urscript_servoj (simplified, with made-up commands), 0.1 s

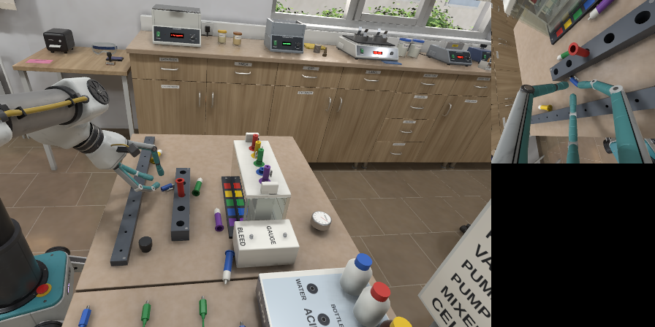R joints 47 62 -83 123 -158 48 61, 463 -147 55, 58 27 -77, -73 -24 -64, 22, tips 0 -17 200, 15 8 199, -15 9 200. Torso joints 472. Base. Camera 409 -776 526, 37 75 -55, 92 -38 10
servoj([0.8246, 1.0900, -1.4494, 2.1495, -2.7525, 0.8356, 1.0643])
rq_move(223)
set_thumb([0.000, -0.017, 0.200])
set_index([0.015, 0.008, 0.199])
set_middle([-0.015, 0.009, 0.200])
set_torso([0.472])
set_base([0.000, 0.000, 0.0000])

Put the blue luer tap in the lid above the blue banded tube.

servoj([0.8226, 1.0294, -1.4683, 2.0638, -2.7758, 0.8087, 1.0758])
set_index([0.015, 0.009, 0.200])
set_base([0.000, 0.000, -0.0001])
